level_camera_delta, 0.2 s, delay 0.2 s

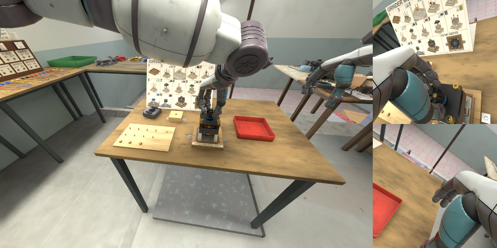R 489 199 426, 0 100 -1, 13 1 99, 90, tips 22 3 153, 34 113 155, 9 113 154. L 96 263 424, 2 100 -1, 49 -2 -87, 34, tips 22 -30 153, 34 -85 155, 9 -85 154. Base. Head 4 38. Camera 418, 0 61 79, 100 0 0

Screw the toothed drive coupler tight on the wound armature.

R500500500500500500501t500500500i500500500m500500500 L502500498500475502494t500500500i500504500m500508500 B500500500
